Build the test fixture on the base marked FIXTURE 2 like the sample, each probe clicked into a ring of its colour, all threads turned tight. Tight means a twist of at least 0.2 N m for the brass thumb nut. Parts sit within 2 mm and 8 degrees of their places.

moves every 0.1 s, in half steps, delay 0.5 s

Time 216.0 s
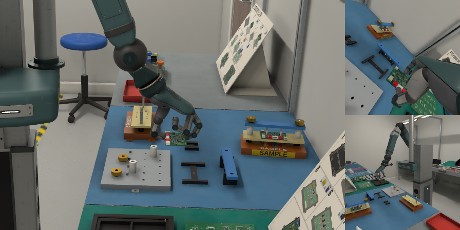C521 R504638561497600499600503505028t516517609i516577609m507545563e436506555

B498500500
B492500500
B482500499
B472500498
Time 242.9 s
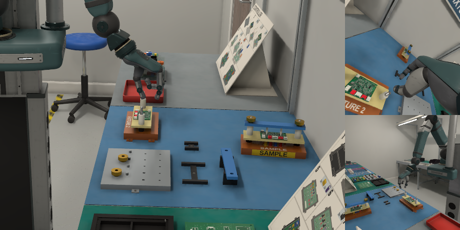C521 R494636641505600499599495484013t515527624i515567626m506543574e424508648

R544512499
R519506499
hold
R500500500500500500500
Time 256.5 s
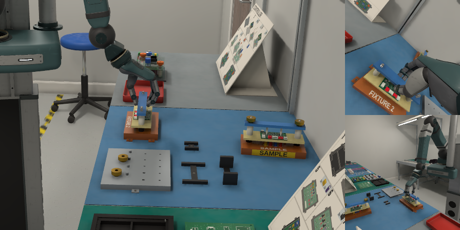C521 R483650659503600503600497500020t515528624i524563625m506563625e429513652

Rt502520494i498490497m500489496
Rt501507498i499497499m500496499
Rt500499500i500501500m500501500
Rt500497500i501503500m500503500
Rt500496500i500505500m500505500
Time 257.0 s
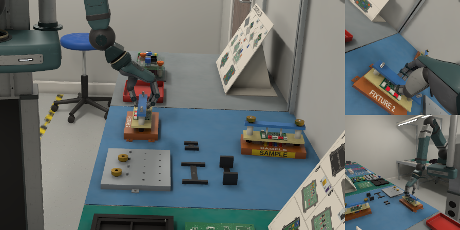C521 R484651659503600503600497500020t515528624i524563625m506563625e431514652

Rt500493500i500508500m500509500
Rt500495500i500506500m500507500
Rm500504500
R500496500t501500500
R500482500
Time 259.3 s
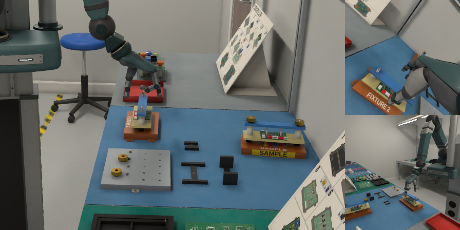C521 R484643659503600503600497500062t515495625i518600626m506544587e424508652

R490500435500516500500t500514501i500487501
R488504412498520499500t500512500i500488500
R485510399499524498500t500513500i500488500
R485514395499526498500t500513500i500489500
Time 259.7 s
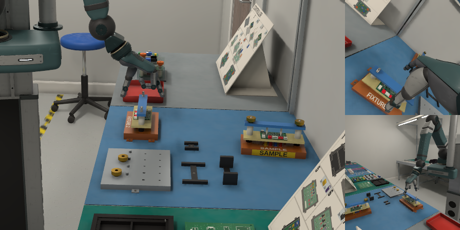C521 R484643659503600503600497500071t515488623i516605624m506543574e424508652

R484516390498526499500t500512500i500488500
R484518390496524499500t500510500i500495500
R484520390496524499500t500503500i500495500
R483520392498524499500t500502500i500497500
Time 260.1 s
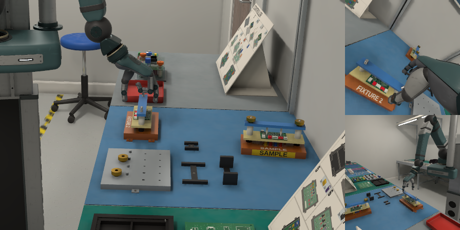C521 R481644643504600502599497487044t515505625i516586626m506543574e424508644

R483520394498524499500t500498500i500499500
R483524394496524499500t500507499i500493499m500500499
R485524409496518499500t500503500i500499500m500500501
R490520437498512499500t500507499i500493499m500500499
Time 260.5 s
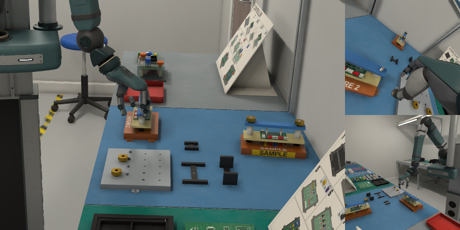C521 R478647624505600500595495470026t515518625i516575626m506543574e425511635

R493512463498508499500t500499500i500502500m500500501
R494506482
hold
Ri499501500
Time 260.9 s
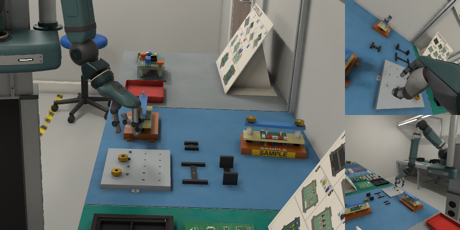C521 R475651602505600498588495453023t515520624i516572625m506543574e426515623

hold
R498510499
R498530499
R501542498
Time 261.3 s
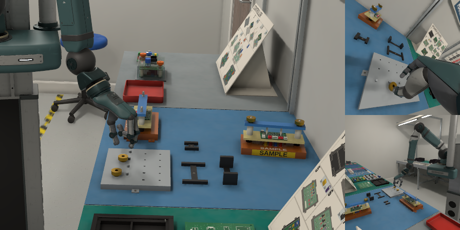C521 R474655593505600497585494448019t515523624i516571625m506543574e426518618

R501540498
R498526499
hold
R500502500
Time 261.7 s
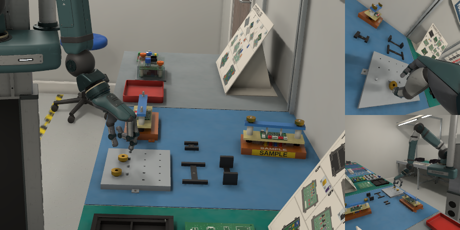C521 R473656593505600497585494448020t515522624i515572625m506543575e427519617

hold
hold
Rt500504500i500496500
hold
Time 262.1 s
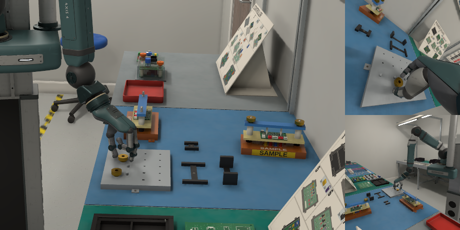C521 R473663593505600497585494448020t515522624i515572625m506543575e431526614

Rt500504500i500496500
Rt500504500i500496500
Ri500496500
Rt500503500i500496500
Rt500499500i500498500
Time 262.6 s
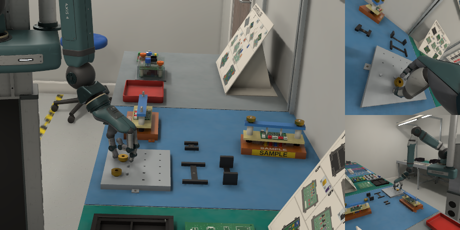C521 R474664593505600497585494448018t515524624i515570625m506543575e431526614

Rt500504499i501495499m500500499
Rt501511497i502489497m500500497
Rt501516496i502485496
R499490502m500500497
R499474502t501515496i502486495m500500497
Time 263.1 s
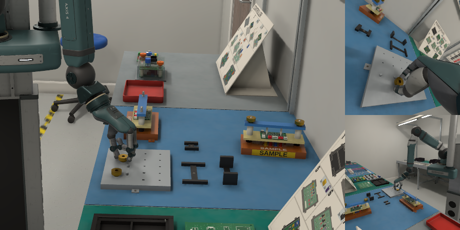C521 R474664593505600497585494448012t515527624i515565626m506543575e431526614

R500456515500496500500i502485495m500500497
R503442536500492500500m500500497
R507440560500486500500m500500497
R508448579500482500500
R509458591502478501500i502486496m500500497
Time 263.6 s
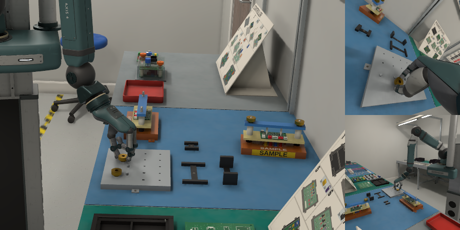C521 R474662593505600497585494448009t515529624i515564625m506543571e430524615

R512466596502476501500
R513472601500474500500m500500497
R512476603500474500500
R512480604502474501500
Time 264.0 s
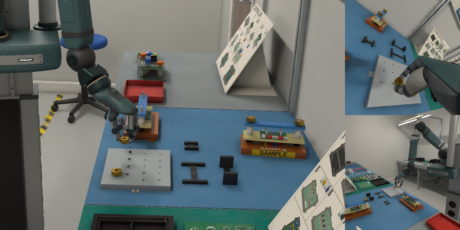C521 R474652600506600497588493453009t515529624i515563625m507544568e425515622

R514484605502474501500m500501499
R514486605502472501500
R513488607502472501500
R512490609502472501500
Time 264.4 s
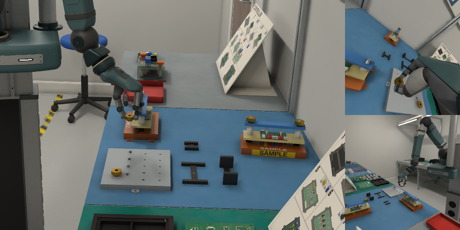C521 R476644620506600497595494470009t515529624i515564625m507544565e421508634

R512494609502474499500
R511498606502474499500
R510500604502474501500
R508508585502480501500
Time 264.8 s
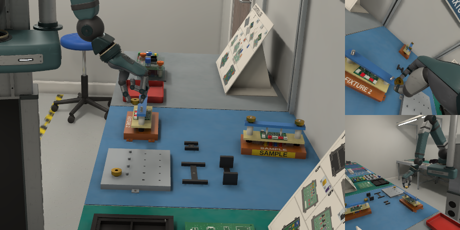C521 R479640641506600499599494489010t515529624i515564625m507544563e419505644

R505518553502488501500
R502520525
R501510511
R498502506
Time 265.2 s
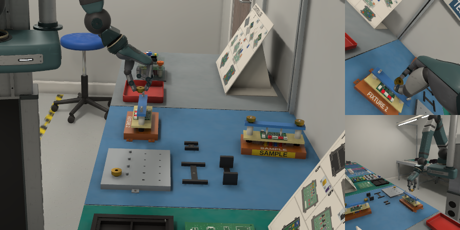C521 R482638663506600500599494509010t515529624i515564625m507545563e419505654

hold
hold
R500508500
R499516502
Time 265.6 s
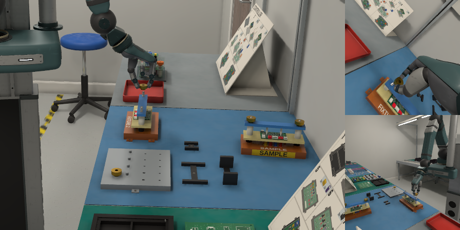C521 R483641675505600501598495519010t515529624i515564625m507545563e422508659

R499520502
R500520500
R500512500
hold
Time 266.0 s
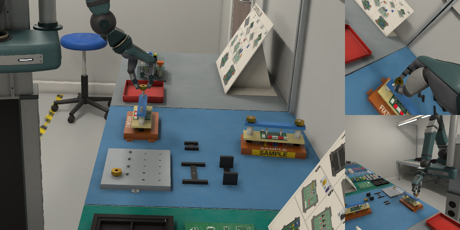C521 R483642675505600501598494519010t515529624i515564625m507545563e423508660

hold
Rt500507498i501492498
Rt501500500i500499500
Rt500498500i500502500
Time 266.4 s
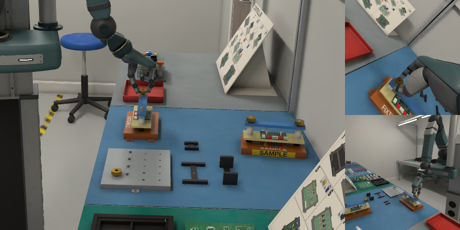C521 R483646675505600501598494519010t515529624i515564625m507545563e426511661

Rt500496500i500504500
hold
Rt500498500
Ri500501500m500499504
Ri500501500m500498507
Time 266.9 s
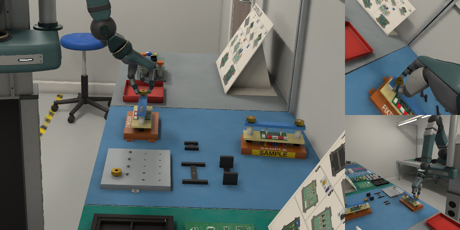C521 R483646676506600501598494519011t515528624i515565626m507545563e426511661

R495498495t500499500m500499508
R489498489
R482498483501502498500m500501504
R481500478500504500500
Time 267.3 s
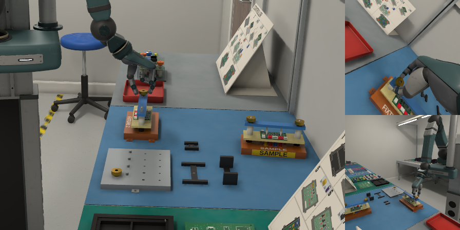C521 R483646676505600501598494519016t515525624i515568626m507545563e427511661

R503500482500504500500i500496499
R540500496i500494499
R547500508
R516500517500498500500i500499500m499500501
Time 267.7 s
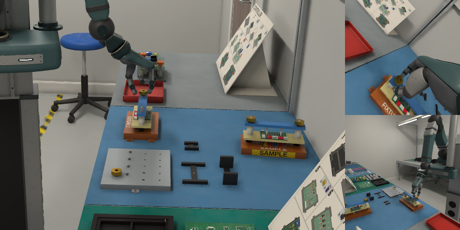C521 R482646674506600501598494518018t515525624i515572626m507543571e426511660

R492498521500494500500
R489500526500494500500t503503500
R499500529500494500500t505503500
R511500528500494500500t506505500
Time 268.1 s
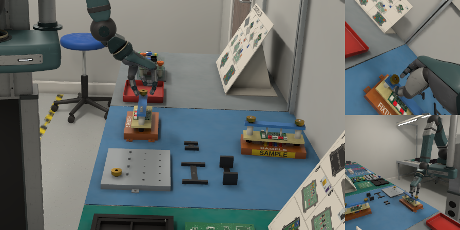C521 R487646673506600501598494516017t514524624i515569625m507544573e427512659

R495500519t506507500
R457500505501498498500t504510499
R451500491t501506499
R482498483500504500500t498500500
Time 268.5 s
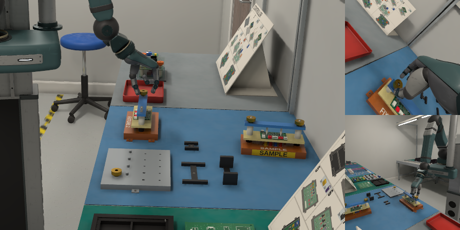C521 R485646677506600501598494520020t511521624i515569625m506543574e427512661

R508500477500506500500
R511502474500508500500t498497501
R500500469500508500500t499498500
R488500468499506502500
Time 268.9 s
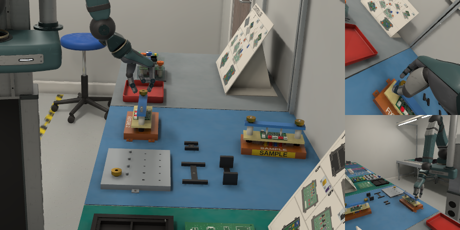C521 R480646679506600501597494523014t518527624i515569625m506543574e425510662

R505502481499504502500i500494499
R543502495i501492499
R548500507
R516500517500496500500i500499500
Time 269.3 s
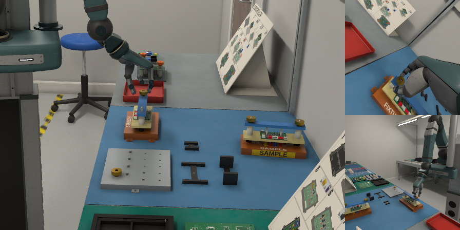C521 R481646675507600501598493519018t516525625i515573626m506544574e426511661

R492498523501494498500i499501500
R489498526501494498500t503503500
R499500529500494500500i500501500
R509500527500494500500t506505500
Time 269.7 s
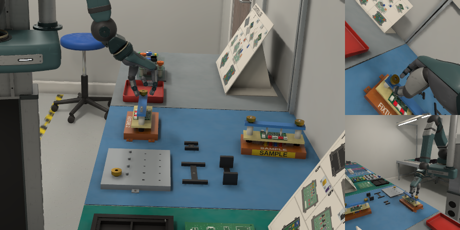C521 R487646672506600501599494516017t515523624i516568625m506543574e428512659

R495500517t506507499
R458500503500498500500t504510499
R451500491500500500500
R482498483501504498500t499500500
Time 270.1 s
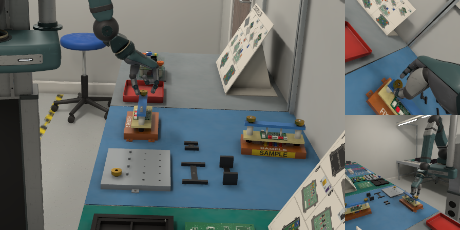C521 R485646677506600501598494521021t512519625i515569625m506543574e427512661

R508500479500506500500t498498500
R511502474499506502500t498497500
R502500469500508500500i499497500
R490500468500508500500
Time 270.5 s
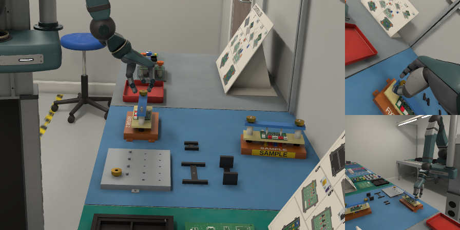C521 R480646679506600501597494523015t517526624i516569625m506544574e426511662

R504502478i499494499
R541502494i499492498
R549500509i500494499
R518500517500498500500i500499500
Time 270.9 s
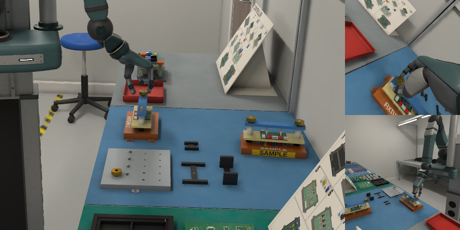C521 R481646675506600501598494519018t516525624i516573626m506544574e426511661

R492498523500494500500t500501500i500501500
R487498526500494500500i500502500
R499500529501494498500t504504500
R511500528501494498500t505505500
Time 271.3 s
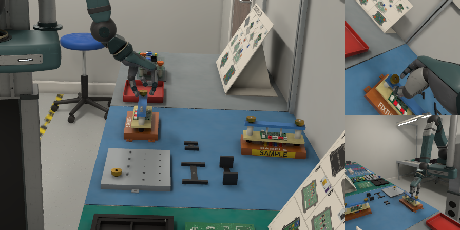C521 R487646672506600501599494516017t515523624i515568625m506543574e428512659

R495500517500496500500t506507500
R458500503t504510499
R445500496500498500500
R468498498t499500500
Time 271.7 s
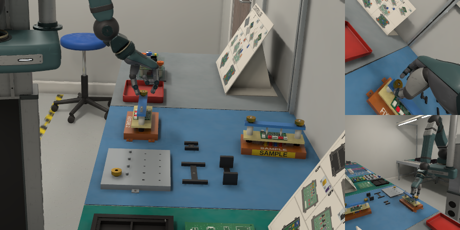C521 R485646677506600501598494521022t512519625i515569625m506544574e427512661

R492500500t498498500
hold
Ri500498500
R503500495500502500500t499499500
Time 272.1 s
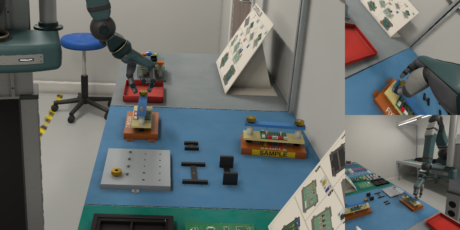C521 R480646679506600501597494523015t517526624i515569625m506544574e426511662

R514500487500504500500
R516500477500506500500
R512500472500508500500
R500500469500508500500i499497500
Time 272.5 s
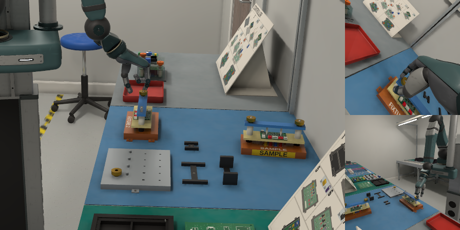C521 R478646679506600501597494523017t516525624i515570625m506544574e425510663

R490500468500506500500
R504500478500504500500i500493499
R541500494i500492499
R549500509i500494499
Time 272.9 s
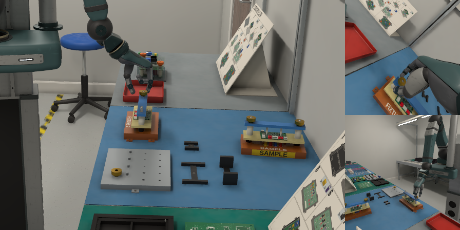C521 R481646676506600501598494520018t515525624i516572626m506544574e426511661

R518500517500496500500i500499500
R490500520500494500500i500502500
R488500524501494498500t504503500
R499500529501494498500t505503500
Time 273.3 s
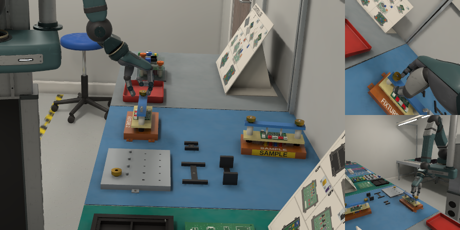C521 R482646672506600501599494516017t515524624i515569626m506543574e426511659

R511500528500494500500t506505500
R495500519
R457500505t504510499
R451500491t501506499
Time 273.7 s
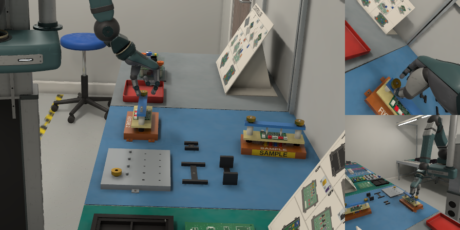C521 R485646676506600501598494520020t511521624i515569625m506544574e427512661

R482498483500502500500t499500500
R508500479500506500500t498498500
R511502474500508500500
R502500469500508500500
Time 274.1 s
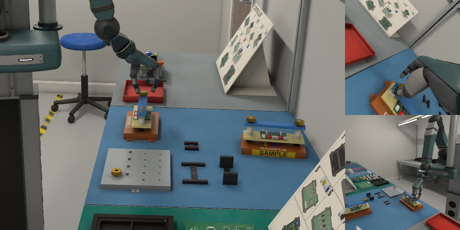C521 R484646680506600501597494522017t517524625i515569625m506544574e427512662

R490500468500506500500t499499500i499496499
R504500478500504500500i499494499
R541500494i500492499
R549500509
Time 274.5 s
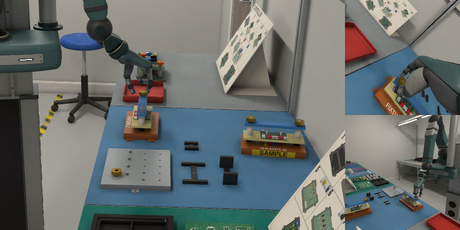C521 R481646677506600501598494520017t516525624i516572626m506544574e426511661

R518500517500496500500i501499500
R492498521500494500500i500501500
R488500524500494500500t503503500
R497500528500494500500t505504500
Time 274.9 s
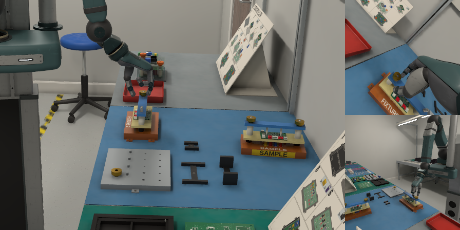C521 R482646672506600501599493516017t515524624i515570625m506543574e426511659

R511500528500494500500t506505500
R495500519501496498500t506507499
R457500505t504510499
R451500491t501506499
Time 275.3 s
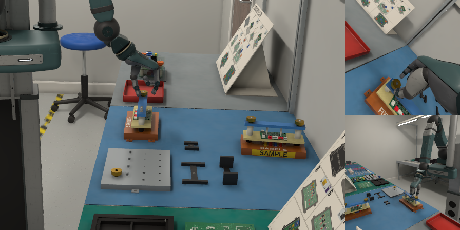C521 R485646676506600501598494519020t511521624i515569625m506543574e428512661

R482500483500504500500t499500500
R508500477499506502500t498498500
R511502474499506502500
R500502469500508500500
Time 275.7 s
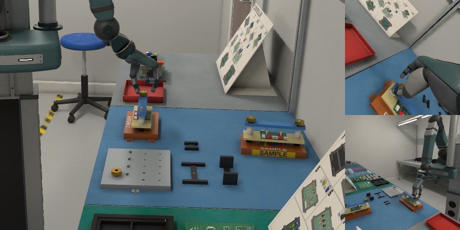C521 R482647679506600501597494523016t517525624i515569625m506543574e426511663

R490500468500508500500t499499500
R506500479i500494499
R543500495i500492499
R547500508
